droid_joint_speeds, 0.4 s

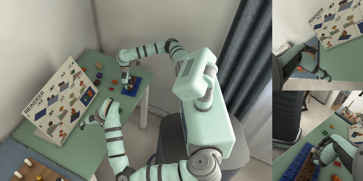R joints 3 69 -6 94 129 -94 -30, 333 -424 48, -32 -1 -95, 40 90 -15, 6, tips 14 25 91, 16 49 91, 5 38 53. L joints 75 14 -48 95 77 -132 118, 517 -56 230, 0 0 -100, -100 0 0, 81, tips 13 10 103, 18 -89 104, 3 -89 105. Torso joints 222. Base. Camera 335 513 1303, -3 -58 -81, -100 5 0

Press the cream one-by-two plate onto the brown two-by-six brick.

[0.00, -0.01, 0.00, 0.00, -0.01, 0.00, 0.00, 1.00, 0.004, -0.001, -0.001, 0.000, 0.000, 0.000, 0.000, 0.000, 0.000, 0.00, 0.00, 0.00, 0.00, 0.00, 0.00, 0.00, 0.00, 0.000, 0.000, 0.000, 0.000, 0.000, 0.000, 0.000, 0.000, 0.000, 0.000, 0.000, 0.000, 0.000]
